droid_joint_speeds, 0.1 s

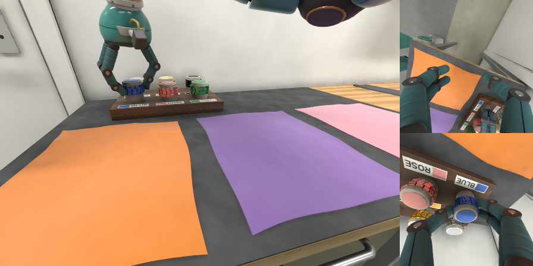R joints 98 29 -53 84 -120 92 135, 590 36 866, 28 13 -95, -39 92 1, 40, tips 0 -31 145, 12 25 146, -12 27 147. L joints 103 77 -61 121 -79 95 88, 431 208 931, 0 0 -100, 94 33 0, 61, tips 0 40 145, 12 -39 147, -12 -38 147. Torso joints 393. Base. Head -14 29. Camera 185 -23 945, 85 -22 -48, -25 -97 0

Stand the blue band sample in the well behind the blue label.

[-0.02, 0.00, -0.01, 0.00, -0.02, -0.02, 0.00, 0.80, 0.000, 0.000, 0.000, 0.000, 0.000, 0.000, 0.000, 0.000, 0.000, 0.00, 0.00, 0.00, 0.00, 0.00, 0.00, 0.00, 0.51, 0.000, 0.000, 0.000, 0.000, 0.000, 0.000, 0.000, 0.000, 0.000, 0.000, 0.000, 0.000, 0.00, 0.00, 0.00]
